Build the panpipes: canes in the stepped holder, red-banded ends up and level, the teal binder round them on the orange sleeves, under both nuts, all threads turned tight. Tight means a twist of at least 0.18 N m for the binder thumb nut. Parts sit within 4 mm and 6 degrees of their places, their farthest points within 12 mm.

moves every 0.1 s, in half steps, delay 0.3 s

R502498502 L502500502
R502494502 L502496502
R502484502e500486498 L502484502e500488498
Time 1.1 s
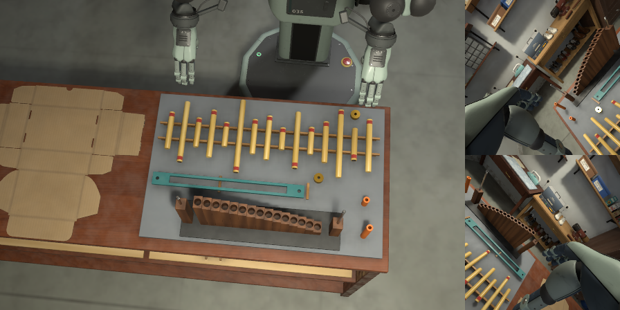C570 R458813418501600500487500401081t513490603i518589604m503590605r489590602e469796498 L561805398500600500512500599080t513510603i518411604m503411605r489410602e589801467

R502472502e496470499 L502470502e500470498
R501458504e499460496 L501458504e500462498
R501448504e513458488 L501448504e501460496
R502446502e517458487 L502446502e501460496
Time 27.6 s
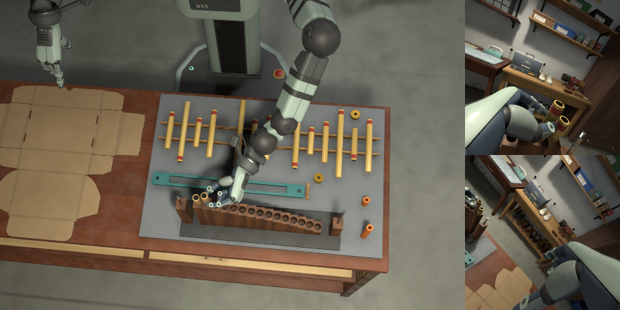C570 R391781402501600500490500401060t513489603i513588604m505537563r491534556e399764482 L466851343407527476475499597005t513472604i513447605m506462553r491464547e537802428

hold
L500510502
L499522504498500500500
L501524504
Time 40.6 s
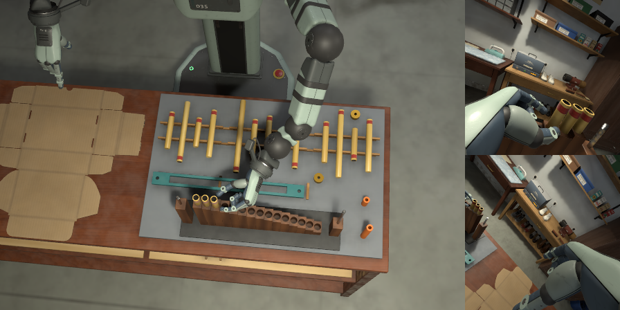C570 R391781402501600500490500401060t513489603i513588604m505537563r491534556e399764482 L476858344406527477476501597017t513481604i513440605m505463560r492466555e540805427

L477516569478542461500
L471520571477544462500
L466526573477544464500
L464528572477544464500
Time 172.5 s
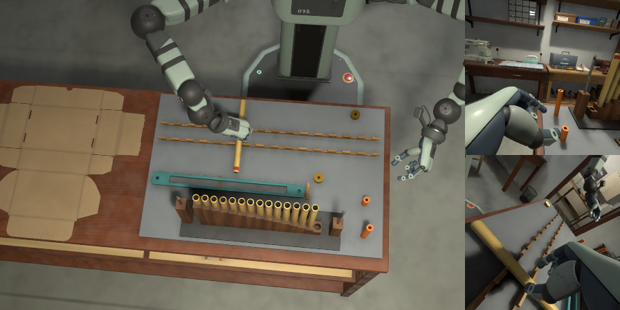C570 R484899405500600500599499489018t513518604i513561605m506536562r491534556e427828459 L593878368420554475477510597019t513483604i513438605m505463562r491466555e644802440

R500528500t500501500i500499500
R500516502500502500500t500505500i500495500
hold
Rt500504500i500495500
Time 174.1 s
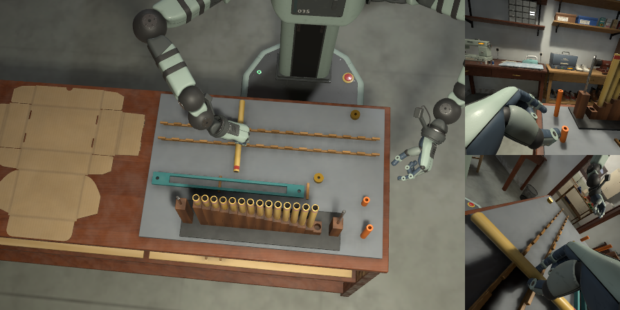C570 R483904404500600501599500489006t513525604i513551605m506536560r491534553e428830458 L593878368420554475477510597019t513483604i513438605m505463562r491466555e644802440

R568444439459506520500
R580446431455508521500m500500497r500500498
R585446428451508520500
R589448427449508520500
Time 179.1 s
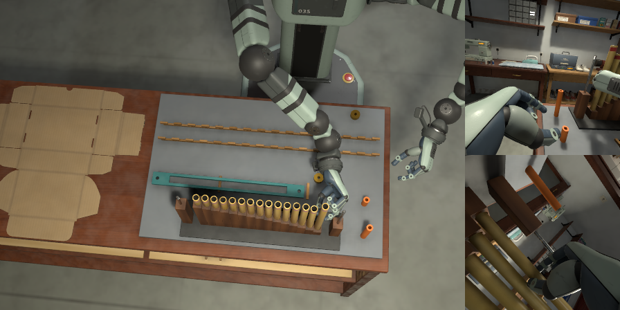C570 R538870335441502419581499441006t513526604i513551605m506538553r491536547e498824425 L593878368420554475477510597019t513483604i513438605m505463562r491466555e644802440

R497504504
R497516504
R497524504
R497522504
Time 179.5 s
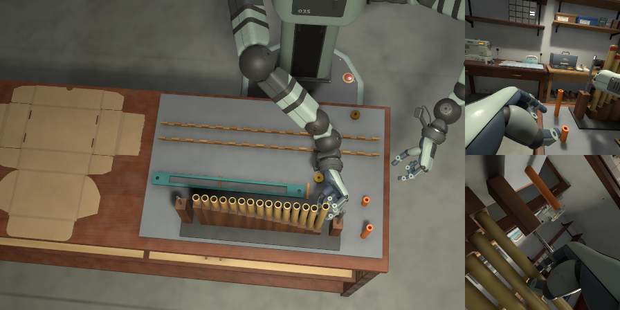C570 R538870336441502419581499441006t513526604i513551605m506538553r491536547e498824425 L593878368420554475477510597019t513483604i513438605m505463562r491466555e644802440

R499516504t500505499i501495499
R499506504t499500500i500499500
Rt500499500i500501500
hold
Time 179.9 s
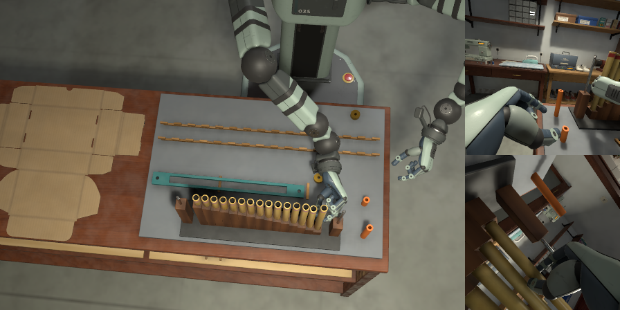C570 R538875336441502419581499441006t513526604i513551605m506538553r491536547e499827425 L593878368420554475477510597019t513483604i513438605m505463562r491466555e644802440

Rt500499500i500501500
Rt500499500i500501500
Rt500497500i500503500
hold
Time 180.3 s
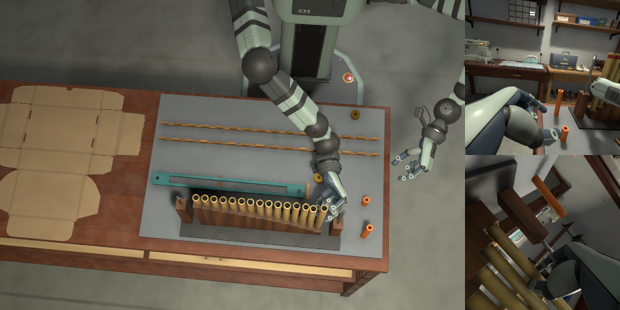C570 R538875336442502419581499441009t513524604i513553606m506538553r491536547e500827425 L593878368420554475477510597019t513483604i513438605m505463562r491466555e644802440

Ri500503500m500500502r500499502
Rt501500500m500499506r500499504
R504498511t500499500i500503500m500498506r500499504
R515496526t500496500i500505500m499499506r500499505e498504502
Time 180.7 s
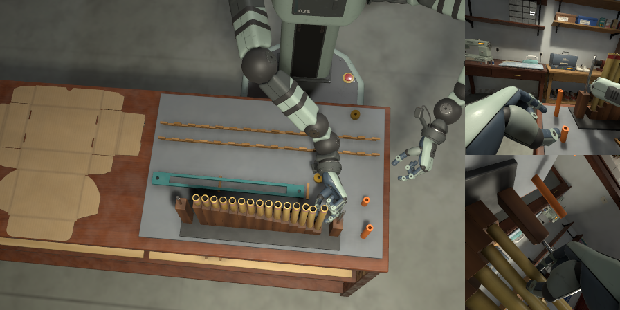C570 R538875336441502419581499441012t512522604i513556606m506538553r491536547e500827425 L593878368420554475477510597019t513483604i513438605m505463562r491466555e644802440

R525494536504500491500m499500504r500499505e494504499
R526496534509500477500e486508497
R525498528514500464500t500498500e478514495
R522502521518500453500r500500501
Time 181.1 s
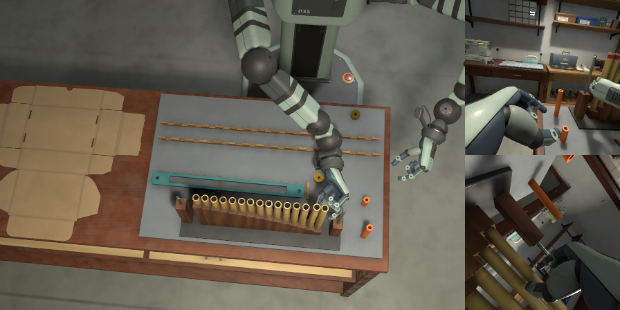C570 R541875339442503419581499441016t513520604i513560606m505536560r491534552e499827425 L593878368420554475477510597019t513483604i513438605m505463562r491466555e644802440

R521504517521500447500m500500501
R523506515522502445500
R524504513521502447500
R522504511521502447500
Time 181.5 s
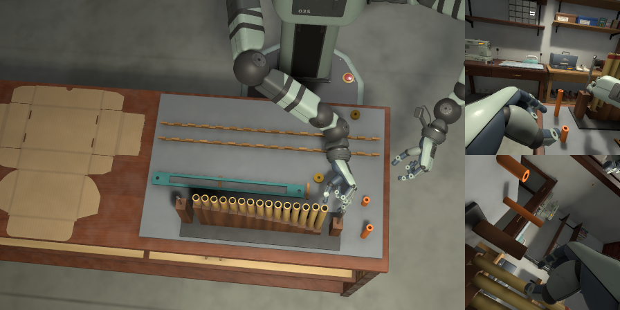C570 R547876344446529421578482440019t512517604i513562606m505536562r491534555e494829424 L593878368420554475477510597019t513483604i513438605m505463562r491466555e644802440

R519506508523502448500e479542504
R519508508523502448500
R519508508523502448500
R519506506523504448500
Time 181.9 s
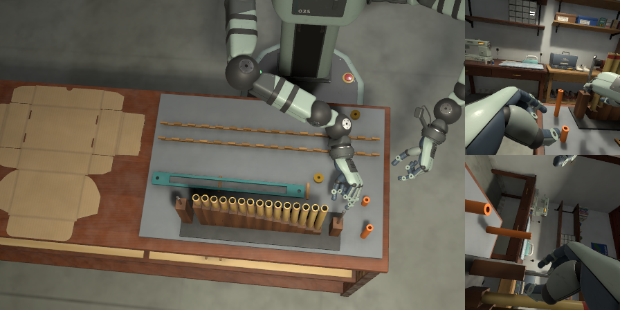C570 R553879347463561429565463434019t512517604i513562606m505536562r491534555e489836424 L593878368420554475477510597019t513483604i513438605m505463562r491466555e644802440

R517508506525504448500
R517508508525504450500
R515508507525504450500e494544511
R515510505525504448500e498546512
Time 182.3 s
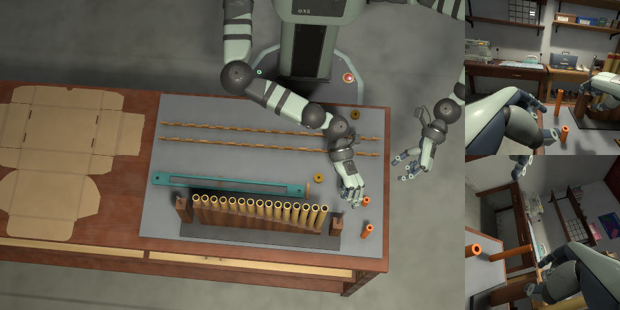C570 R558881348491582443546453425019t512517604i513562606m505536562r491534555e485844425 L593878368420554475477510597019t513483604i513438605m505463562r491466555e644802440

R513510505525504448500e498542512
R513508507525506450500e501540513
R512510509525506450500
R514510509527504449500
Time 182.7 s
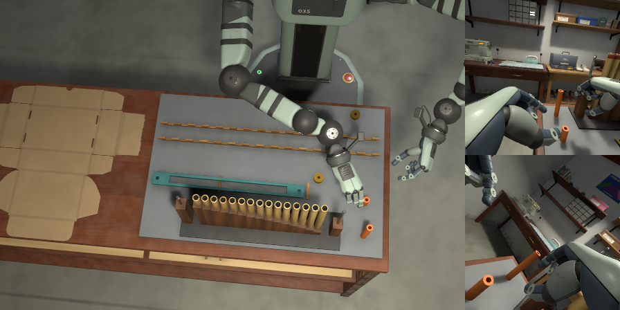C570 R563884350523589460525455414019t512517604i513562606m505536562r491534555e483854427 L593878368420554475477510597019t513483604i513438605m505463562r491466555e644802440

R512510509527504449500
R512510509527506450500
R511512508527506450500e510542521
R509512508527506450500e513542523
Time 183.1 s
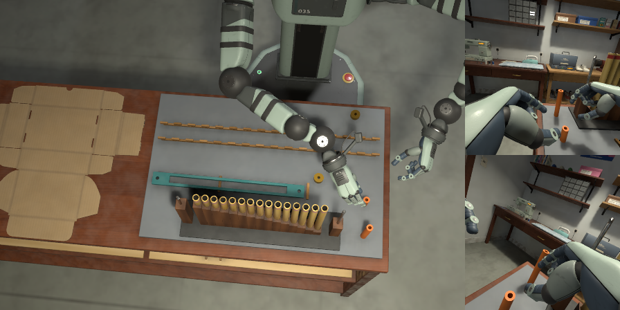C570 R567886351555580476506467406019t512517604i513562606m505536562r491534555e483862430 L593878368420554475477510597019t513483604i513438605m505463562r491466555e644802440

R507516508524506452500
R507518508524506454500e509528516
R505526507518504465500e506518511
R501534504508502483500
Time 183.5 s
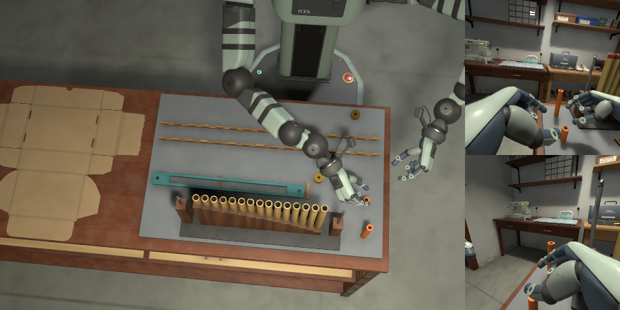C570 R571889353581558487493488401019t512517604i513562606m505536562r491534555e484871435 L593878368420554475477510597019t513483604i513438605m505463562r491466555e644802440

R498530502
R500512502
hold
hold
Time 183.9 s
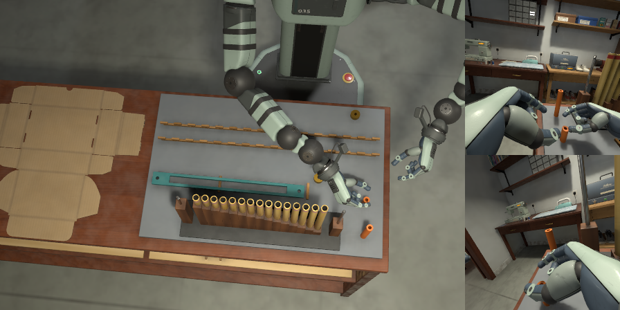C570 R572895354591541490489500401019t512517604i513562606m505536562r491534555e485876438 L593878368420554475477510597019t513483604i513438605m505463562r491466555e644802440

hold
R496516501
R496532501500500502500
R496536501
R496530501t500502500i500497500
